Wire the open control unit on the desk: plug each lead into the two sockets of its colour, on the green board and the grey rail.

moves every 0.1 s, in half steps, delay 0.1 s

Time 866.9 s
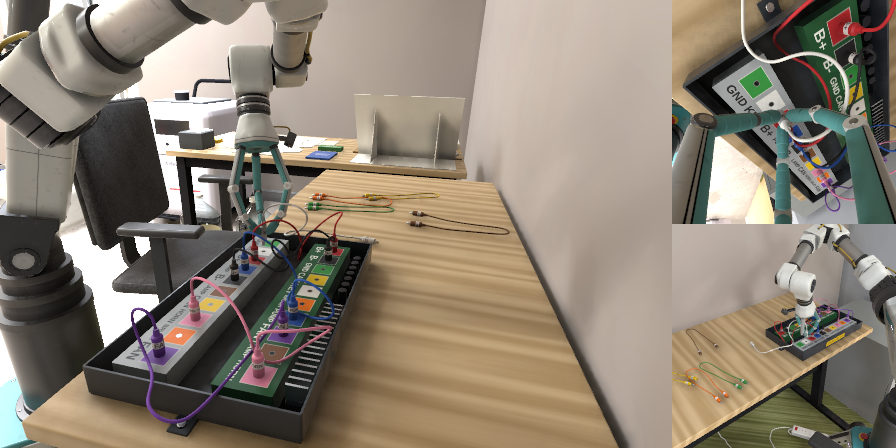C521 R471567415511592463526461412007t500490698i508504699m490504699e486470363

hold
R499506502507500498500
R497510501513498498500e492524449
R497512501520498498500e490538431
R499514502520498498500e489540435
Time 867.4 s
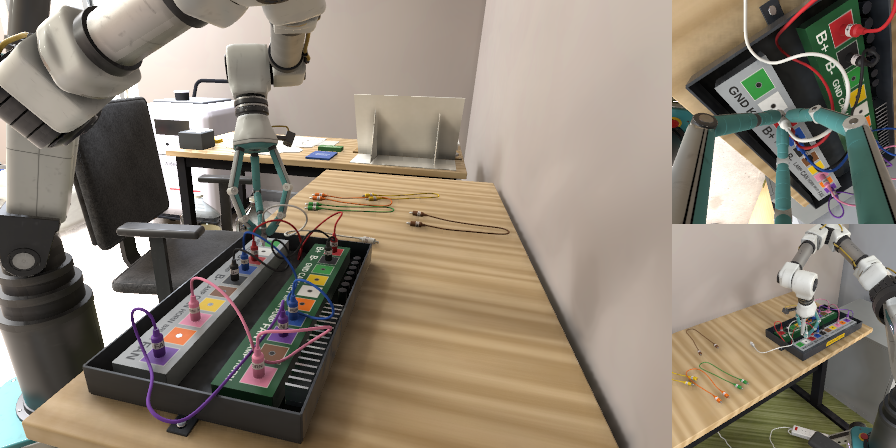C521 R471568415512594468526466410007t500490698i508504699m490504699e486471360

R499516502e493530453
R499518502
R499514502
R500510500
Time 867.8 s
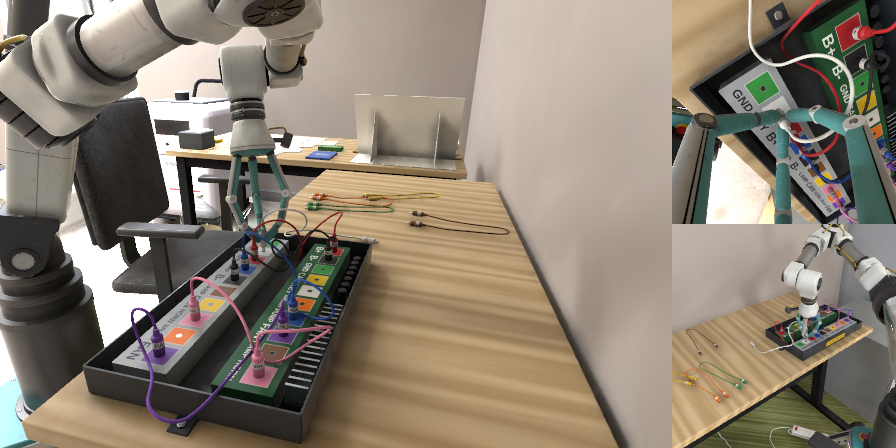C521 R471571416513596475527472408007t500490698i508504699m490504699e486477353

R502508501
R505506504500500500500
R504506508
R501506509
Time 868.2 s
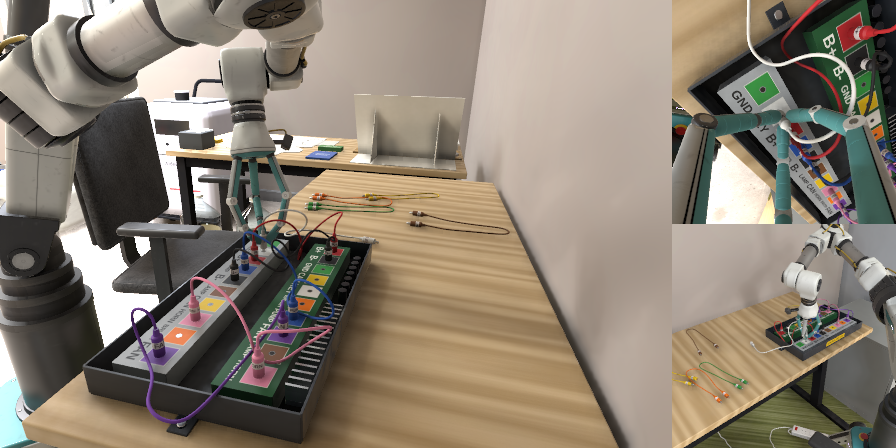C521 R471571416513596475527472408007t500490698i508504699m490504699e486478353

R497506508
R497506503
R498508499
R501508496
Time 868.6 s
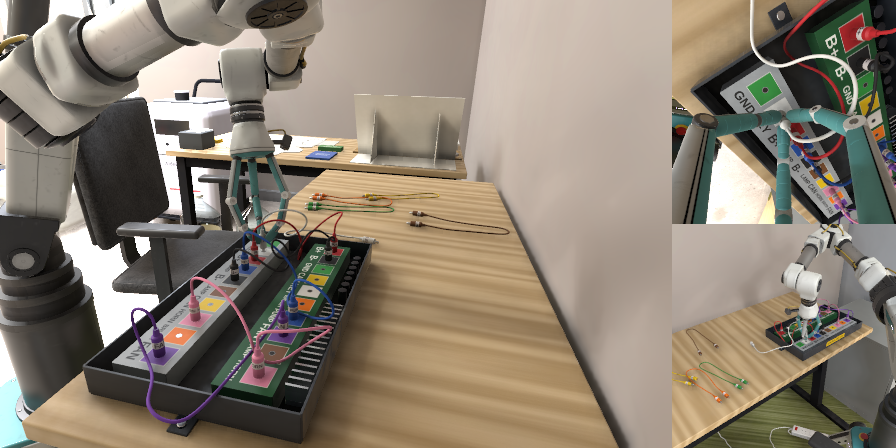C521 R470572416513596475527472408007t500490698i508505699m490505699e486477354

R502508501
R503508503
R502510505
hold
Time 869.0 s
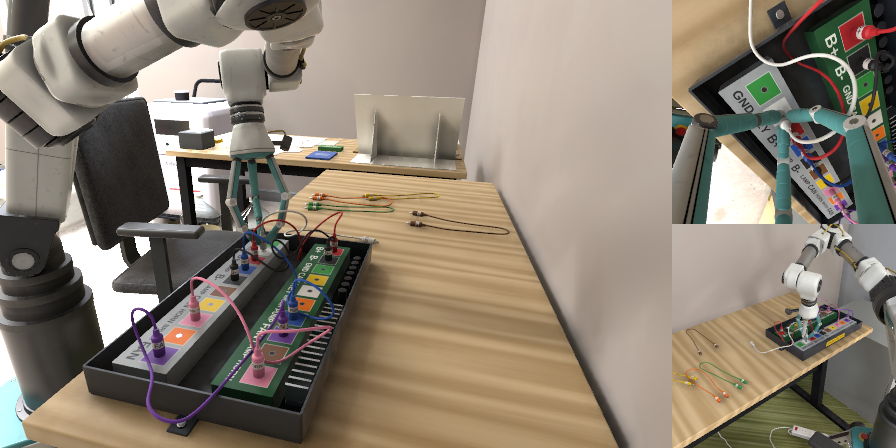C521 R470572416513596475527472408007t500490698i508505699m490505699e486478353

hold
hold
R501508504
hold
R501510503
